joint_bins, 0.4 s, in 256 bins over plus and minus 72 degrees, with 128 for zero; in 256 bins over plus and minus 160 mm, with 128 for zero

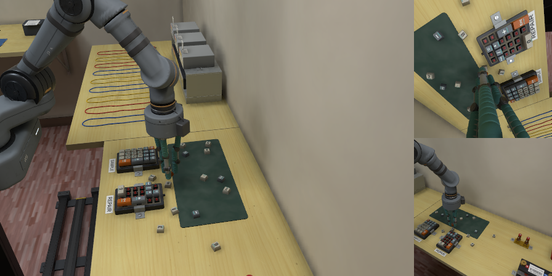R joints -44 64 35 108 -11 43 43, 516 -16 57, 1 0 -100, -96 -28 -1, 20. Torso joints 775. Base. Camera 486 -831 687, 14 83 -54, 98 -17 -1

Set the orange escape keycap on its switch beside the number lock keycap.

122 143 124 137 130 122 182 33 128 128 128 128
